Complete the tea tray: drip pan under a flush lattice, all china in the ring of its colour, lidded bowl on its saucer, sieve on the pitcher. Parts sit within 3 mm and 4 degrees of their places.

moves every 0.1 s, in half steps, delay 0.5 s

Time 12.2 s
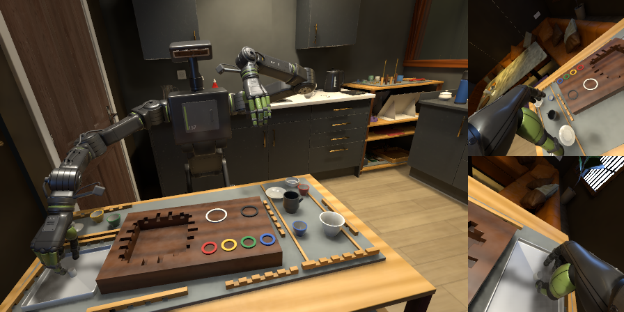C523 R382617364500600500495500400020t515522624i515571625m507544574r490540566l479539560e357568461 L513550450500600501482499598096t515512623i521394624m504394625r487393622l472396602e574527507

R496528502499500498500t500505500i500495500
R501524502t500504500i500495500
Rt500504500i500495500
R501500502t500504500i500495500
Rt500504500i501495500
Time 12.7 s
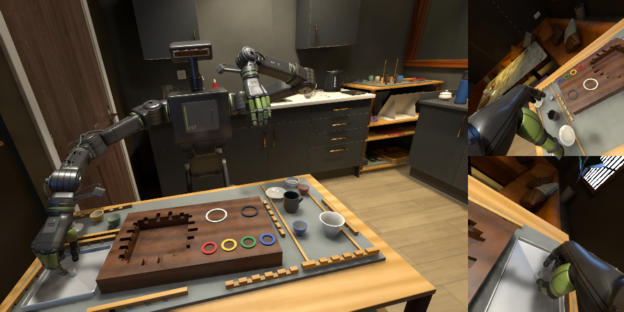C523 R381619364500600500495500400014t515526624i515568625m507544574r490540566l479539560e357569461 L514550449500600501482499598096t515512623i521394624m504394625r487393622l472396602e574527507

Rt500501499i500498499
Rt500507497i501492497m500500499r500500499l500500499
Rt501514495i502486495m500500497r500500497l501500497
Rt502517494i503484494
Rm500500497r500500497l501501497
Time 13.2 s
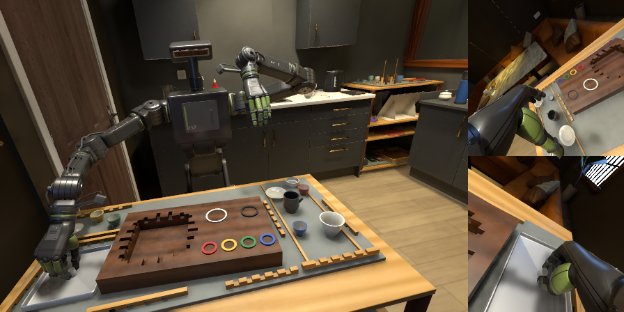C523 R381624364501600500495500400005t515532625i515561626m507544574r490540566l479539560e357571462 L513550449500600501482499598096t515512623i521394624m504394625r487393622l472396602e574527507

Rm500500497r500500497l501500497
R501490502m500500497l500500498
R501476502m500500497r500500497l500500498
R504458503
R510436506m500500497r500501497l500501498
